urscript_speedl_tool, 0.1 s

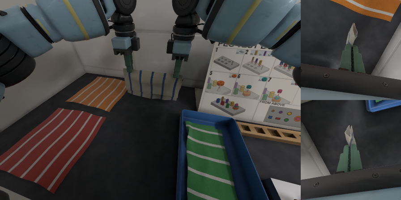R 100 199 358, 0 100 0, -24 0 -97, 2. L -84 198 401, 0 100 0, 22 0 97, 2. Base. Head 6 43. Camera 362, 0 68 73, 100 0 0

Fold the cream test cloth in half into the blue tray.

speedl(in_tool([-0.004, 0.005, -0.041, 0.00, 0.00, 0.00]), a=5) # right
rq_move(249) # right
speedl(in_tool([-0.002, -0.002, -0.051, 0.00, 0.00, 0.00]), a=5) # left
rq_move(248) # left
set_base([0.000, 0.000, 0.00])
set_head([0.00, 0.00])
